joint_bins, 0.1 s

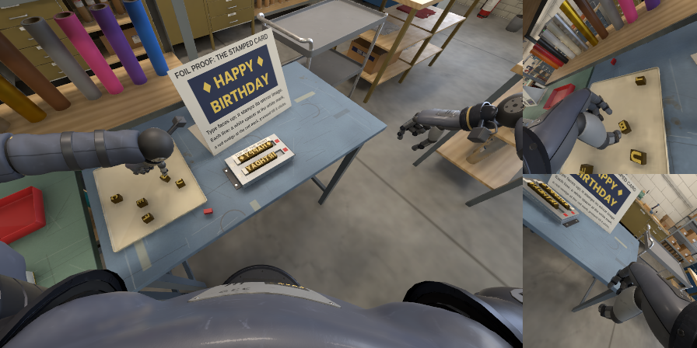R joints 28 66 -20 84 92 -66 -41, 539 -440 133, 4 3 -100, 77 64 5, 21, tips 15 22 125, 15 72 126, 7 43 74, -10 40 66, -21 39 59. L joints 80 59 -107 120 44 -99 135, 450 345 71, 2 5 -100, -37 -93 -5, 21, tips 15 -21 125, 15 -72 126, 6 -43 74, -10 -40 66, -21 -39 60. Torso joints 755. Base. Camera 118 3 601, 52 2 -85, 3 -100 0

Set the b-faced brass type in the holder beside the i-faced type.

128 128 128 129 128 128 128 56 128 128 128 128 128 128 128 128 128 128 128 128 128 128 128 126 128 127 127 127 129 129 57 128 128 128 128 128 128 128 128 128 128 128 128 128 128 128 128 128 128 128
